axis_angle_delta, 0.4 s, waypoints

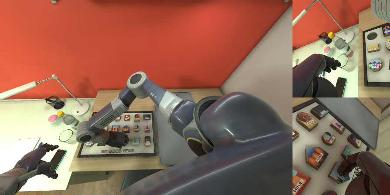R 315 21 46, 5 9 -99, -46 -88 -11, 46, tips 15 14 124, 24 75 124, 6 76 124, -10 40 66, -21 40 59. L 328 273 186, 0 -1 -100, -100 0 0, 96, tips 15 12 123, 21 -106 124, 4 -106 125, -13 -107 122, -28 -104 102. Base. Head -31 52. Camera 93 -37 674, 53 -31 -79, -51 -86 0

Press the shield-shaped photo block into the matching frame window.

right position: 0.1 0.2 -1.5; rotation: 0.98 -0.20 0.00 1.8; gripper: 5.4; thumb: 0.0 0.0 0.0; index: 0.0 0.8 0.2; middle: 0.1 0.7 0.2; ring: 0.0 0.0 0.0; little: 0.0 0.0 0.0
left position: 0.1 0.0 0.0; rotation: -0.02 0.99 -0.16 0.1
base: 0.0 0.0 0.0
